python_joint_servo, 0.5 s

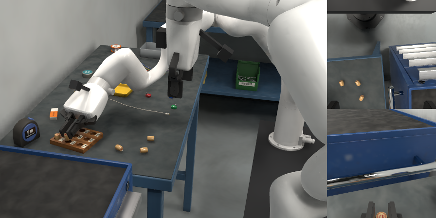R joints 25 43 1 81 89 49 -117, 669 122 51, 15 92 -38, 99 -16 0, 15. L joints 55 -32 -19 114 -10 96 -142, 340 194 269, 0 0 -100, 0 100 0, 89. Camera 152 1022 645, 23 -86 -46, -96 -28 3
right.servo_j([0.442, 0.757, 0.022, 1.411, 1.546, 0.850, -2.040])
right.gripper.move(0.015)
left.servo_j([0.965, -0.558, -0.334, 1.991, -0.175, 1.682, -2.482])
left.gripper.move(0.089)

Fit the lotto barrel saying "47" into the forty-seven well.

right.servo_j([0.433, 0.772, 0.029, 1.421, 1.560, 0.849, -2.073])
right.gripper.move(0.012)
